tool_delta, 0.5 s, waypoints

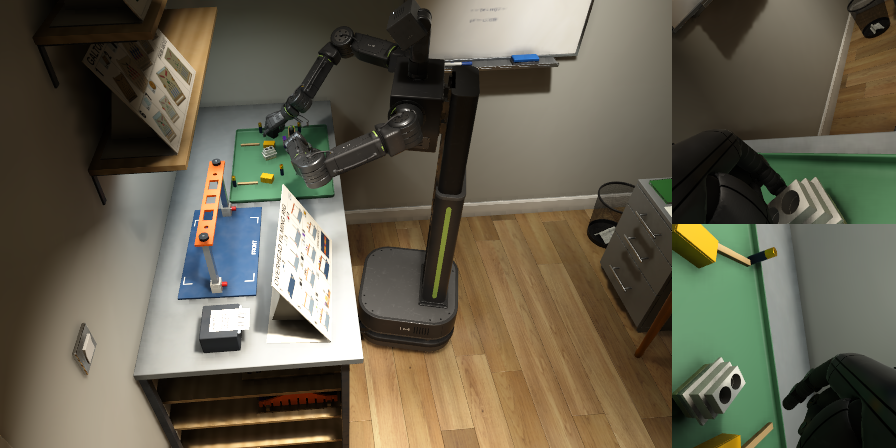R -278 1281 1879, -26 85 45, -87 0 -49, 41, tips 13 3 104, 13 76 105, 6 37 62, -8 33 55, -18 33 50. L -94 1347 1718, 0 100 0, -63 0 -78, 14, tips 13 -20 104, 13 -57 106, 6 -36 59, -8 -34 53, -18 -33 48. Base. Camera 1386, -1 69 72, 100 2 0

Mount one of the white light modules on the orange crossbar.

R500500500t500500500m500500500r500500499l500500500 L498504467500500492486t501489498i501511497m500500496r500500496l500500496 B500500500
